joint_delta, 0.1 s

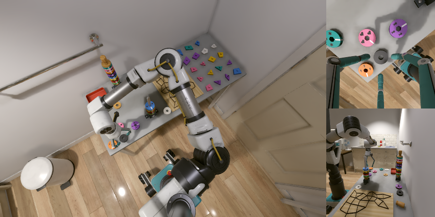R joints 122 18 -116 106 -73 68 70, 448 41 827, 0 0 -100, -99 -17 0, 64, tips 0 -38 199, 33 19 200, -33 19 200. Torso joints 227. Camera 162 -40 1722, 27 -23 -93, -64 -77 0

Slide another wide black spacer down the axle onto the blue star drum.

R495499496502492493505501t500500500i500500500m499500500
